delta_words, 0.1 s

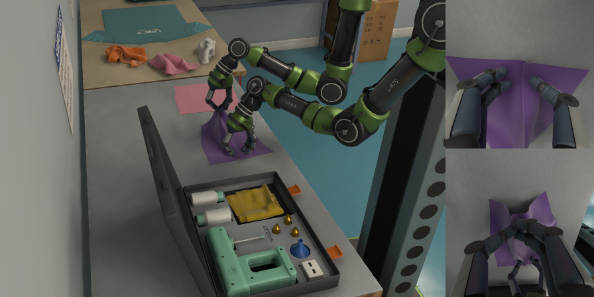R -6 794 1450, 2 100 1, 95 -2 30, 0, tips 0 -13 142, 12 -1 142, -12 -4 144. L 56 866 1278, 0 100 0, -94 0 -35, 31, tips 0 24 146, 12 -28 147, -12 -20 147. Base. Camera 884, 0 56 83, 100 0 0

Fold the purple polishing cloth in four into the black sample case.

R right 0t500516493i500492496m500485492 L down 4 tipaway 0 close 3t500501499i500501500m500507500 B500500500
